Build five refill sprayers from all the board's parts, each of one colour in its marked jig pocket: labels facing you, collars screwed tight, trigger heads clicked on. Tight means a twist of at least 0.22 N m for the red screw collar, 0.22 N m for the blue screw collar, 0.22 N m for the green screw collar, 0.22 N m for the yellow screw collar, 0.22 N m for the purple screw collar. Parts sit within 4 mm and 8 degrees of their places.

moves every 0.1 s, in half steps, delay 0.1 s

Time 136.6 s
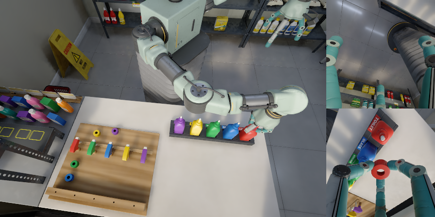C561 R597669319499600501502501400029t500478646i519511646m480511645e527617328 L622620407500600500431500428142t500582647i571459647m429459647e630576476

hold
hold
hold
hold
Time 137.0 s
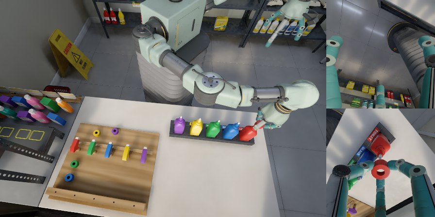C561 R604668322500600500508500400029t500478646i519511646m480511645e534615333 L622620408500600500431500428142t500582647i571459647m429459647e630576476

hold
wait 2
R494498500
hold
hold
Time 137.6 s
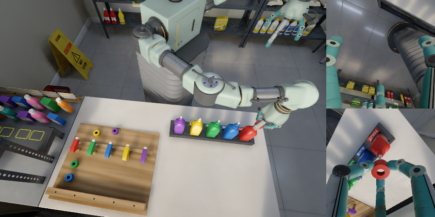C561 R604668322500600500508500400029t500478646i519511646m480511645e534615333 L622620408500600500431500428142t500582647i571459647m429459647e630576476

hold
hold
R504502508500488500500
R510510514500476500500
R514522518500472500500
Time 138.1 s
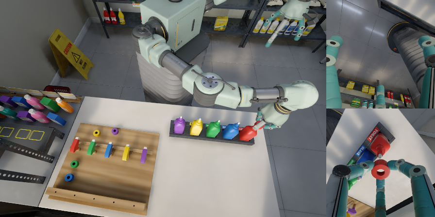C561 R604669322500600500509500400029t500478646i519511646m480511645e534615333 L622620408500600500431500428142t500582647i571459647m429459647e630576476

R514534516500474500500
R508542510
R502544506
R496538504
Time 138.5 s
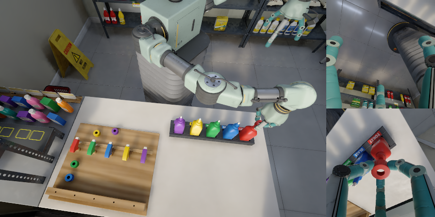C561 R607673325500600500524500403029t500478646i519511646m480511645e537618335 L622620408500600500431500428142t500582647i571459647m429459647e630576476

R494532502
hold
R496508502
hold
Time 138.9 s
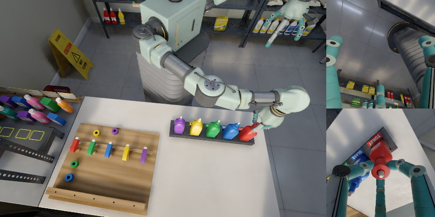C561 R607680325499600500525500403029t500478646i519511646m480511645e537622335 L622620407500600500431500428142t500582647i571459647m429459647e630576476

hold
hold
Rt500518491i479486487m521489489
R496502500500502500500t500520490i476485485m523488487
R496506500500508500500m524487487
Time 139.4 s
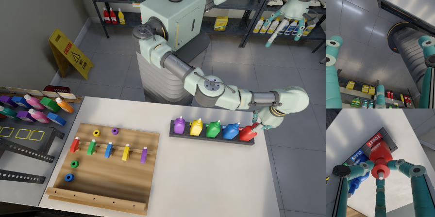C561 R607680325500600500524500403029t500478646i519511646m481511645e537622335 L622620408500600500431500428142t500582647i571459647m429459647e630576476

R496506502500522500500
R496504502500540500500
R496500502500566498500
R496498502500590498500
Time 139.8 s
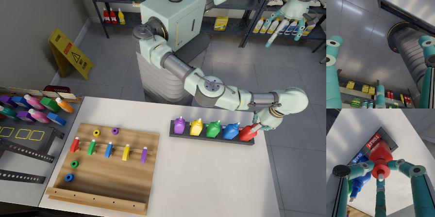C561 R607681325499600500511500401028t500478646i519511646m481511646e537623336 L622620408500600500431500428142t500582647i571459647m429459647e630576476

R494498500500606500500
R494498502500612500500
R496500502500614500500
R496500502500616500500
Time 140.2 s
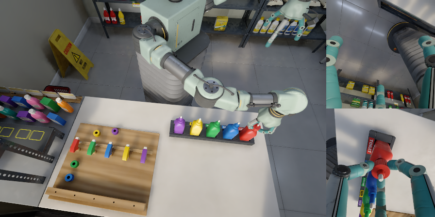C561 R607681325500600500455500411028t500478646i520511646m481512646e537624335 L622620408500600500431500428142t500582647i571459647m429459647e630576476

R496500502500616500500
R496502502500616500500
R496500502500616500500
R496500502500616500500i474486485m522486487
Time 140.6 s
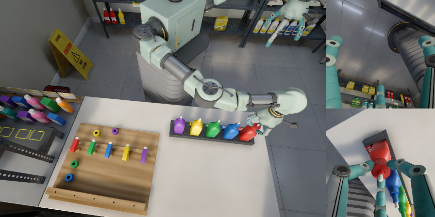C561 R607682325500600500407500464028t500478646i520511646m481512646e537626336 L622620408500600500431500428142t500582647i571459647m429459647e630576476

R494502502500616500500
R494502502500616500500
R494500502500616500500
R496500500500616500500
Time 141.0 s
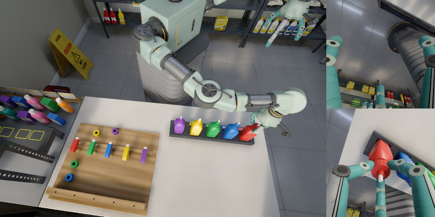C561 R607682325500600500402500520028t500478646i519511646m481511646e537628336 L622620408500600500431500428142t500582647i571459647m429459647e630576476

R496500502500616500500
R496502502500616502500
R496502502500616500500
R496500502500614500500
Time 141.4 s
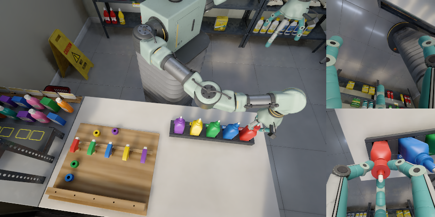C561 R607682325500600500434500575028t500478646i519511646m481511646e537630336 L622620408500600500431500428142t500582647i571459647m429459647e630576476

R496500502500614500500
R496500502500616500500
R496502502500616500500
R496502502500616500500
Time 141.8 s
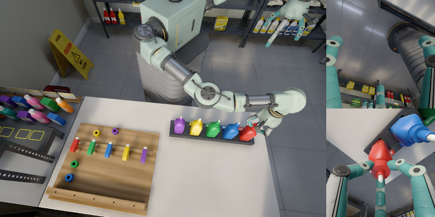C561 R607682325500600500493500600028t500478646i519511646m481511646e537632337 L622620408500600500431500428142t500582647i571459647m429459647e630576476

R496500502500616500500
R496500502500616500500
R496502502500616500500
R496502502500616500500
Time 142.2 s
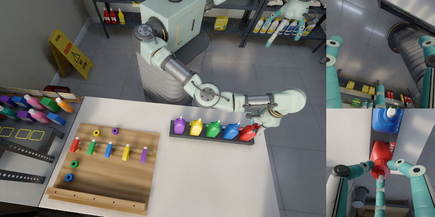C561 R607682325500600500555500584028t500478646i519511646m481511646e538634338 L622620408500600500431500428142t500582647i571459647m429459647e630576476

R494502502500616500500
R494502500500616500500
R496500500500614500500
R496500500500614500500
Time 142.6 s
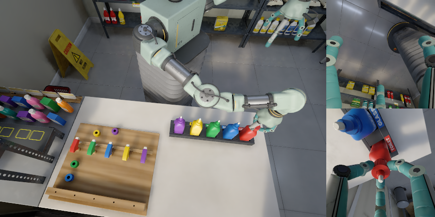C561 R607682325500600500594500533028t500478646i519511646m481511646e538635339 L622620408500600500431500428142t500582647i571459647m429459647e630576476

R496502502500616500500
R496502502500616500500
R496502502500596500500
R496500502500562500500
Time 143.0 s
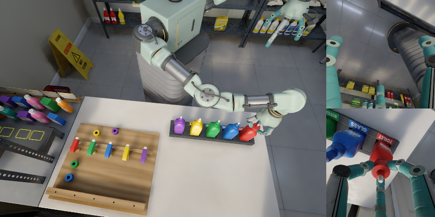C561 R607682325500600500595500470028t500478646i519511646m481511646e538635339 L622620408500600500431500428142t500582647i571459647m429459647e630576476

hold
hold
hold
hold
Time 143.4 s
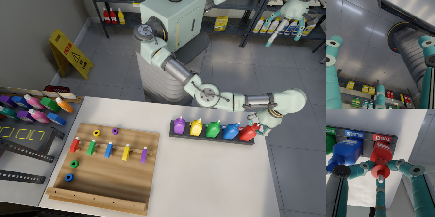C561 R607682325500600500588500452028t500478646i519511646m481511646e539635339 L622620408500600500431500428142t500582647i571459647m429459647e630576476

R496498502500500500500
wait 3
R496500502500496500500t500517492i479487488m520488489
R496500502500490500500t500508497i491494496m509495496
R496500502500480500500t500499500i501500500m499500500e502490502
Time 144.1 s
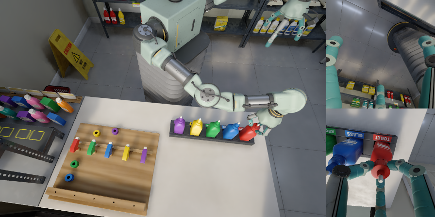C561 R607682325499600500587500451028t500478646i519511646m481511646e539635339 L622620408500600500431500428142t500582647i571459647m429459647e630576476

R496500500500464500500t500498500i502501500m499501500
R496500500500428498500t500497500i503501500m498502500e500468490
R496500500502392498500t500497500i503501500m498502500e496456488
R496496500502368498500t500497500
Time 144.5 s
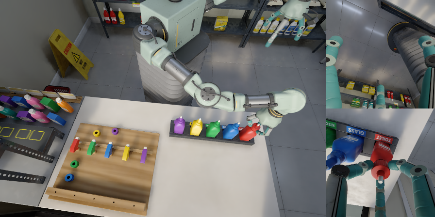C561 R607682325499600499595500467034t500476646i521513646m478512646e538633338 L622620408500600500431500428142t500582647i571459647m429459647e630576476

R494494500502358500500
R494496500500354500500i502501500m499501500
R496496500500354498500t500499500
R496496502500352498500t500499500
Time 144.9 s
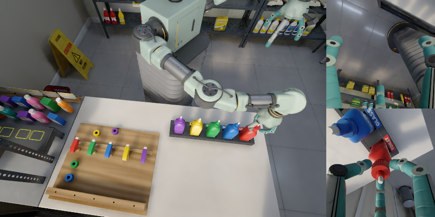C561 R607682325500600500586500551039t500473646i523514646m476514646e537626335 L622620408500600500431500428142t500582647i571459647m429459647e630576476

R496496502500352498500
R496496502500352500500t500499500i501500500
R496496500500354500500t500499501m499501501
R496494500500354500500
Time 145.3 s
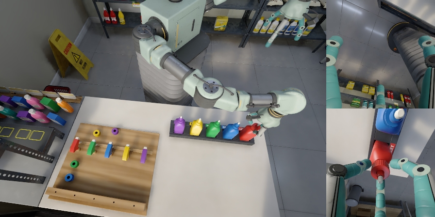C561 R607682325501600500530500595041t500472646i524515646m476514646e536624335 L622620408500600500431500428142t500582647i571459647m429459647e630576476

R496496500500354498500
R496496502500352498500
R496496502500352498500
R496496502500352500500
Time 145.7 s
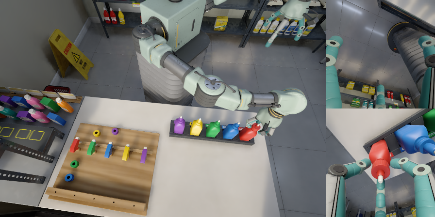C561 R607682325500600501451500587042t500471647i525514646m475515647e536621335 L622620408500600500431500428142t500582647i571459647m429459647e630576476

R496498502500354500500
R496496500500354500500
R496496500500352498500e506500506
R494496500500352498500
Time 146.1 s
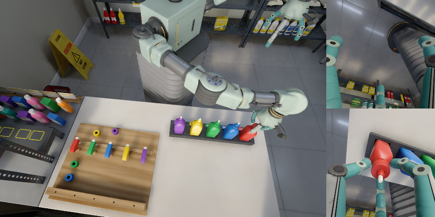C561 R607682325500600501403500522042t500471647i525514646m475515647e537618336 L622620408500600500431500428142t500582647i571459647m429459647e630576476

R494496500500352498500
R494498502500354498500
R496496502500354498500
R496496502500352498500
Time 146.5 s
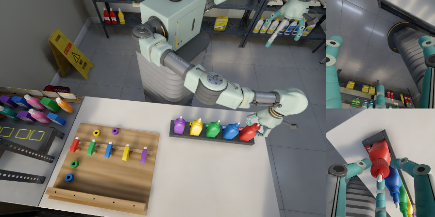C561 R607682325500600501418500443042t500471647i525514646m475515647e537617335 L622620408500600500431500428142t500582647i571459647m429459647e630576476

R496496502500352500500
R496496500500352498500
R496496502500360500500
R496496500500400498500
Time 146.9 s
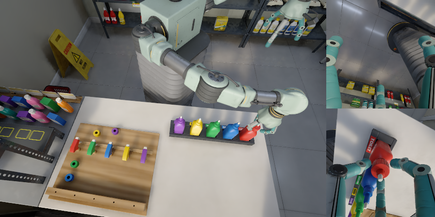C561 R607682325500600501486501401042t500471647i525514646m475515647e537615336 L622620408500600500431500428142t500582647i571459647m429459647e630576476

R496498500500444500500
hold
R494498502500494500500
hold
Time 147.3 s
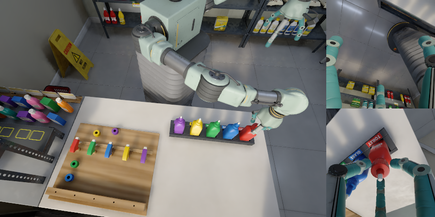C561 R607681325500600501530501405042t500471647i525514646m475515647e537614336 L622620408500600500431500428142t500582647i571459647m429459647e630576476

hold
hold
R496496502500502500500t500506500i496498501m505497500
R496496502500506500500
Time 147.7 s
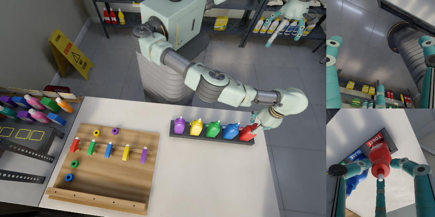C561 R607682325500600501531501405042t500471647i525514646m475515647e537614336 L622620408500600500431500428142t500582647i571459647m429459647e630576476

R496496502500508500500t500506499i496498500m505497499
R496498500500508500500t500502499m502499499
R496498500500508500500t500507497i491495496m509495496
R496500502500510500500t500512495i484491492m515491493
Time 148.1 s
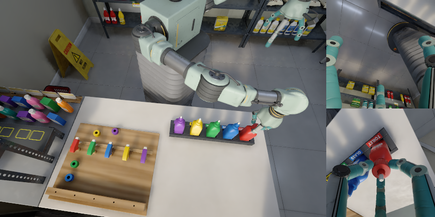C561 R607681325500600501527501404033t500476647i522513647m479512647e537614336 L622620408500600500431500428142t500582647i571459647m429459647e630576476

R496500502500528500500t500517493i479488489m520488490
R496500502500560500500
R494500502500590500500
R494502502500610500500
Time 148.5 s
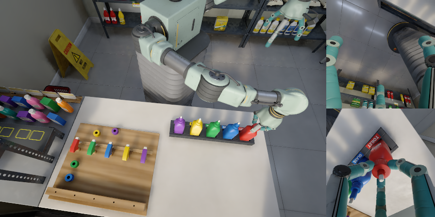C561 R607682325500600501500501400029t500478646i521511646m481512646e537615336 L622620408500600500431500428142t500582647i571459647m429459647e630576476

R494502500498616500500
R496502500498618500500m517488490
R496502500500618500500t500517492i477489488m520486488
R496502500500618500500t500519490i474487485m522485486
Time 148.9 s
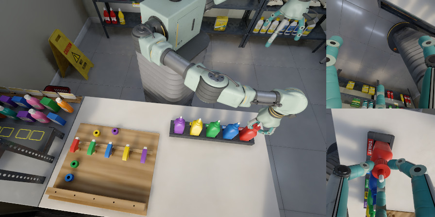C561 R607682325500600500446500416029t500478646i521511646m481512646e537615336 L622619408500600500431500428142t500582647i571459647m429459647e630576476

R496502500500618500500t500520490i473487485m523484485
R494502500500618502500
R494502500500618500500
R494502500500618500500
